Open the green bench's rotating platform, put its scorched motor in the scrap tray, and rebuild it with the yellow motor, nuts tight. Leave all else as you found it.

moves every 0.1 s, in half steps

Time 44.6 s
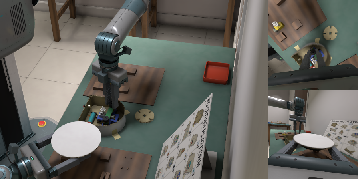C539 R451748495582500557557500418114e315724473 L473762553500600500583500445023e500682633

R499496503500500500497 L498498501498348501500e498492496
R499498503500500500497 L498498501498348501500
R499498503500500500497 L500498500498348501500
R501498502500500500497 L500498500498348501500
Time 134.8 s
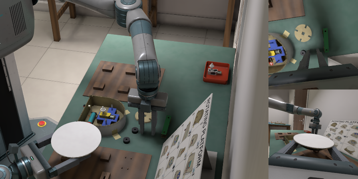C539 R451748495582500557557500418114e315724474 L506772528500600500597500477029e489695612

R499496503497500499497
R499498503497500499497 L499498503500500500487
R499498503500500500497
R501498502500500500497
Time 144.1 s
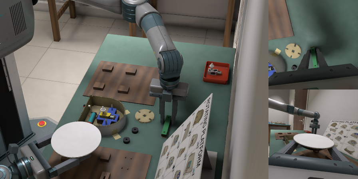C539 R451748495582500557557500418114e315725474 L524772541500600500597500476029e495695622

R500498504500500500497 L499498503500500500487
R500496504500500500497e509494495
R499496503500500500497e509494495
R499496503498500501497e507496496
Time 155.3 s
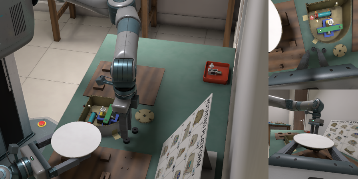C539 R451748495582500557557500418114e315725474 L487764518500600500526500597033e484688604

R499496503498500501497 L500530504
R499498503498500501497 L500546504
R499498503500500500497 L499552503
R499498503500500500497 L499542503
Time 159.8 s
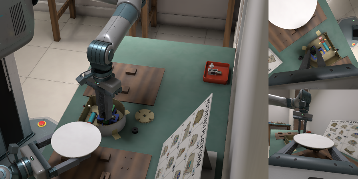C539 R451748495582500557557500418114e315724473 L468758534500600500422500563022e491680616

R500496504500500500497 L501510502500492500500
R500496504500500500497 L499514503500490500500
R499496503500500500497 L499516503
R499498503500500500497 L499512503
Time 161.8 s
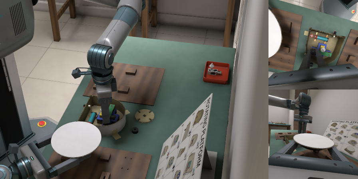C539 R451748495582500557557500418114e315724473 L468761534500600500495500600022e491683616

R499498503500500500497 L499500503500652500500
R499498503500500500497 L499500503500652500500
R499498503500500500497 L499500503500652500500
R499496503500500500497 L499500503500652500500
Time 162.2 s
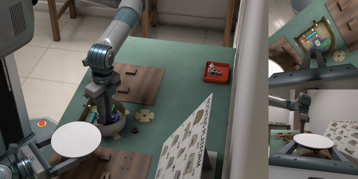C539 R451748495582500557557500418114e315724473 L468761534500600500571500570022e492685616

R499496503500500500497 L499500503500652500500
R501496502499500498497 L499500503500652500500
R501498502499500498497 L499500503500652500500
R499498503500500500497 L499500503500652500500e497504495
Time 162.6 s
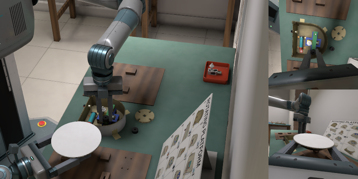C539 R451748495582499557557500418114e315724473 L468761534500600500600500493022e492687616

R499498503500500500497 L499500503500652500500
R499498503498500501497 L499500503500652500500
R499498503498500501497 L499500503500652500500
R499496503500500500497 L499500503500652500500
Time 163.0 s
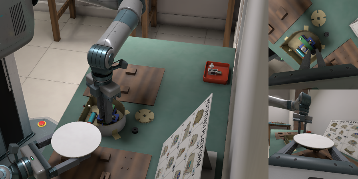C539 R451748495582500557557500418114e315724473 L468761534500600500561500420022e492687616

R499496503500500500497 L499500503500652500500
R499496503500500500497 L499500503500652500500
R499498503500500500497 L499500503500652500500
R499498503500500500497 L499500503500652500500
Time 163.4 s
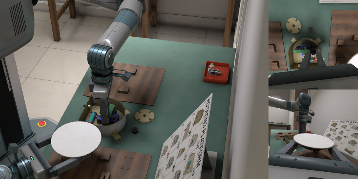C539 R451748495582500557557500418114e315724473 L468761534500600500480500402022e492688616

R499498503500500500497 L499500503500652500500
R501498502500500500497 L499500503500652500500
R501498502500500500497 L499500503500652500500e497498495
R499498503500500500497 L499500503500652500500
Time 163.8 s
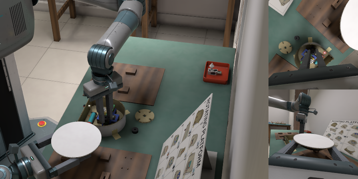C539 R451748495582500557557500418114e315724473 L468761534500600500413500450022e492689616

R499496503500500500497 L499500503500652500500
R499498503500500500497 L499500503500624500500
R499498503500500500497 L499500503500578500500
R499498503499500498497
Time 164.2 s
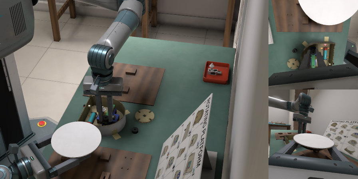C539 R451748495582500557557500418114e315724473 L468762534500600500401500511022e492688616

R499498503499500498497
R499496503500500500497
R499496503500500500497
R499496503500500500497 L499500503500488500511
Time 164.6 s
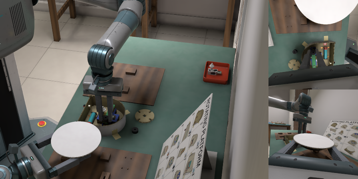C539 R451748495582500557557500418114e315724474 L468762534500600500401500514022e492689616

R499498503500500500497 L499500503500448500500
R501498502500500500497 L499500503500404500500
R502498504500500500497 L499498503500370500500
R500498504498500501497 L499496503500356500500
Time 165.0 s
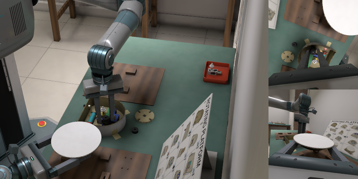C539 R451748495582500557557500418114e315725474 L468762534500600500407500464033e492689616

R499498503498500501497 L499496503500350500500
R499498503500500500497 L499496503500350500500
R499496503500500500497 L499498503500350500500
R499496503500500500497 L499498503500350500500
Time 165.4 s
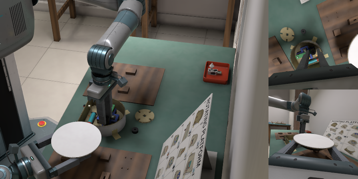C539 R451748495582500557557500418114e315724473 L468762534500600500465500406033e492688616

R499496503500500500497 L499498503500350500500
R499498503500500500497 L499498503498348501500e499494498
R499498503500500500497 L499498503498350501500
R499498503500500500497 L500498504500350500500
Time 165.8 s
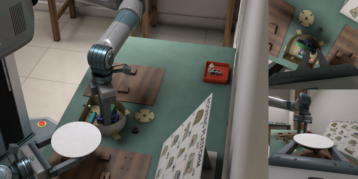C539 R451748495582500557557500418114e315724473 L468762534500600500546500411033e492687616

R499498503500500500497 L499498503500350500500
R499498503500500500497 L501498502500348500500
R499498503500500500497 L501498502500348500500
R499496503499500498497 L501498502500350500500
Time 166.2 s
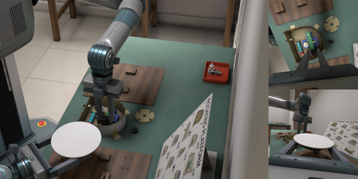C539 R451748495582500557557500418114e315724473 L468762534500600500597500476033e492687616

R500496504499500498497 L499498503500350500500
R500496504500500500497 L499498503499350498500
R499498503500500500497 L499498503499350498500
R499498503500500500497 L499496503500350500500e497492495
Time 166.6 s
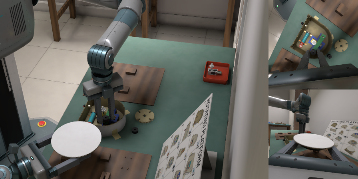C539 R451748495582500557557500418114e315725474 L469762534500600500583500556033e492686616

R499498503500500500497 L499496503500350500500
R499498503500500500497 L499496503498350501500
R499498503498500501497 L499500503500348500500
R501498502498500501497 L499500503500348500500
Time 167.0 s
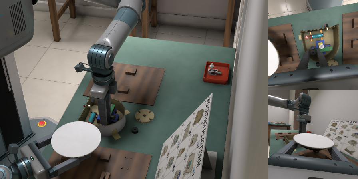C539 R451748495582500557557500418114e315724474 L469762534500600500514500599033e492685616

R501496502500500500497 L499498503500348500500
R499498503500500500497 L499498503500350500500e496488497
R499498503500500500497 L499498503500352500467
R499496503500500500497 L499498503500384500500
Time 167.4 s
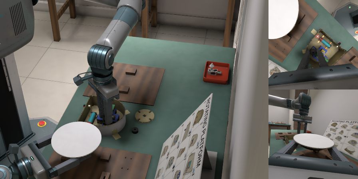C539 R451749495582500557557500418114e315724474 L468762534500600500436500577023e491683616

R499496503500500500497 L499496503500426500500
R499496503500500500497 L499496503500500500500
R499498503500500500497 L499496503500568500500
R499498503500500500497 L499496503500618500500
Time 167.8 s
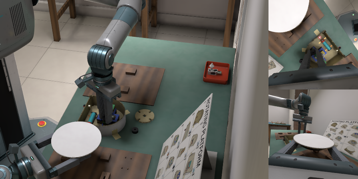C539 R451748495582500557557500418114e315724473 L468762534500600500437500578023e491682616

R499498503499500498497 L499496503500642500500
R500498504499500498497 L499496503500648500500
R499498503500500500497 L499496503500650500500
R499496503500500500497 L499496503500652500500
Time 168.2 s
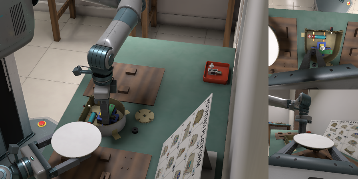C539 R451748495582500557557500418114e315725474 L468762534500600500514500599023e491684616

R499496503500500500497 L499496503500652500500
R499496503500500500497 L499496503500652500500
R499498503500500500497 L499496503500652500500
R499498503500500500497 L499496503500652500500
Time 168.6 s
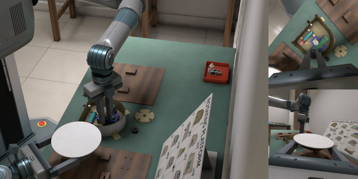C539 R451748495582500557557500418114e315725474 L468762534500600500583500555023e492686616

R499498503498500501497 L499496503500652500500e498504496
R499498503498500501497 L499496503500652500500
R499496503500500500497 L499496503500652500500
R499498503500500500497 L499496503500652500500
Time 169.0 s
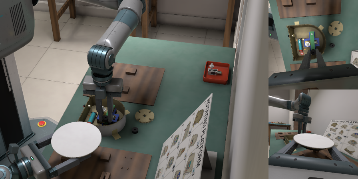C539 R451748495582500557557500418114e315724473 L468762534500600500597500474023e492687616

R500498504500500500497 L499496503500652500500
R500498504500500500497 L499496503500652500500
R500496504500500500497 L499496503500652500500
R499496503500500500497 L499496503500652500500
